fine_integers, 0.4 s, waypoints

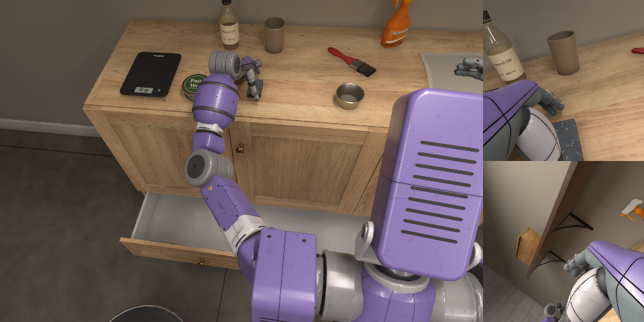R 482 -157 1052, -19 98 9, 98 18 12, 96, tips 15 -12 123, 21 106 124, 4 106 125, -13 107 122. L 730 325 784, 7 -34 -94, -99 -16 -1, 96, tips 15 11 123, 23 -105 124, 6 -105 125, -10 -40 66. Camera -69 199 1547, 54 14 -83, 15 -99 -6
48243,-15718,105231,-9444,-12993,-11946,9600,1493,-1203,12306,2112,10564,12424,394,10632,12533,-1255,10668,12163,73018,32538,78351,22022,-18850,4009,9600,1502,1127,12300,2321,-10451,12431,589,-10535,12528,-1005,-3985,6648

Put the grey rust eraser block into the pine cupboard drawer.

48248,-15698,105230,-9444,-12992,-11953,9600,1492,-1200,12307,2112,10562,12425,393,10631,12533,-1256,10666,12164,73020,32547,76488,22020,-18849,4010,9600,1504,1196,12309,2327,-10454,12429,591,-10516,12531,-991,-3998,6651
